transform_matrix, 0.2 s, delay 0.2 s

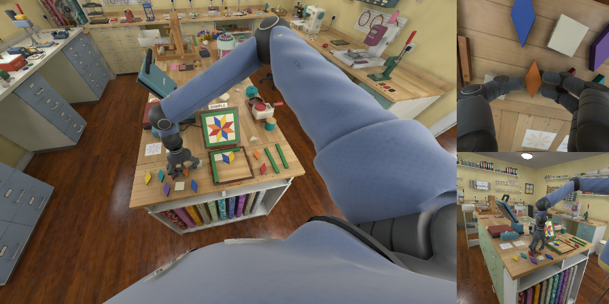R 582 115 12, 0 0 -100, -16 99 0, 30, tips 0 -27 158, 15 26 160, -15 26 160. Base. Head -12 52. Camera 130 -18 719, 59 -13 -80, -22 -98 0
matrix: -0.986 -0.164 0.004 0.582 -0.164 0.986 0.003 0.115 -0.005 0.002 -1.000 0.012; gripper: 0.030; thumb: 0.000 -0.027 0.158; index: 0.015 0.026 0.160; middle: -0.015 0.026 0.160
base: 0.000 0.000 0.000
head: -0.217 0.916

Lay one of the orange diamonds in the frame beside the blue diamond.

matrix: -0.986 -0.164 0.004 0.582 -0.164 0.986 0.003 0.115 -0.005 0.003 -1.000 0.012; gripper: 0.017; thumb: 0.000 -0.021 0.158; index: 0.015 0.017 0.160; middle: -0.015 0.017 0.160
